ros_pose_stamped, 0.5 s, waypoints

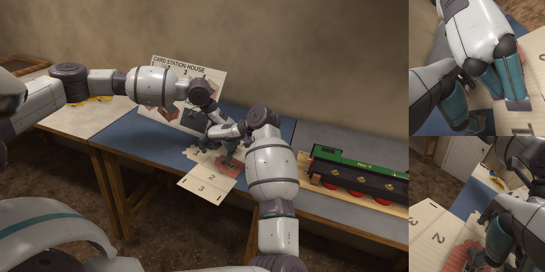R 749 -102 35, -1 20 -98, -4 98 20, 40, tips 22 17 145, 22 99 146, 8 54 93. L 847 -85 19, 11 13 -99, -32 94 9, 40, tips 22 -17 145, 22 -99 146, 8 -54 93. Base. Camera 103 -441 615, 71 42 -56, 52 -85 2
right_pose: {position: {x: 0.7491, y: -0.1021, z: 0.0352}, orientation: {x: 0.018, y: -0.995, z: -0.100, w: 0.002}}
right_gripper: {position: 0.0397}
right_thumb: {thumb_x: 0.0224, thumb_y: 0.0167, thumb_z: 0.1447}
right_index: {index_x: 0.0221, index_y: 0.0992, index_z: 0.1465}
right_middle: {middle_x: 0.0082, middle_y: 0.0543, middle_z: 0.0932}
left_pose: {position: {x: 0.8468, y: -0.0853, z: 0.0186}, orientation: {x: -0.161, y: 0.983, z: 0.057, w: 0.063}}
left_gripper: {position: 0.0397}
left_thumb: {thumb_x: 0.0216, thumb_y: -0.0165, thumb_z: 0.1452}
left_index: {index_x: 0.0220, index_y: -0.0990, index_z: 0.1464}
left_middle: {middle_x: 0.0084, middle_y: -0.0542, middle_z: 0.0929}
base: {forward: 0.0000, left: 0.0000, turn_left: 0.000}

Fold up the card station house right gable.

right_pose: {position: {x: 0.7513, y: -0.1023, z: 0.0325}, orientation: {x: 0.018, y: -0.995, z: -0.101, w: 0.002}}
right_gripper: {position: 0.0389}
right_thumb: {thumb_x: 0.0223, thumb_y: 0.0166, thumb_z: 0.1446}
right_index: {index_x: 0.0217, index_y: 0.0996, index_z: 0.1465}
right_middle: {middle_x: 0.0082, middle_y: 0.0544, middle_z: 0.0931}
left_pose: {position: {x: 0.8475, y: -0.0856, z: 0.0108}, orientation: {x: -0.161, y: 0.983, z: 0.065, w: 0.060}}
left_gripper: {position: 0.0440}
left_thumb: {thumb_x: 0.0212, thumb_y: -0.0169, thumb_z: 0.1452}
left_index: {index_x: 0.0210, index_y: -0.1088, index_z: 0.1474}
left_middle: {middle_x: 0.0084, middle_y: -0.0542, middle_z: 0.0930}
base: {forward: 0.0009, left: -0.0001, turn_left: 0.000}
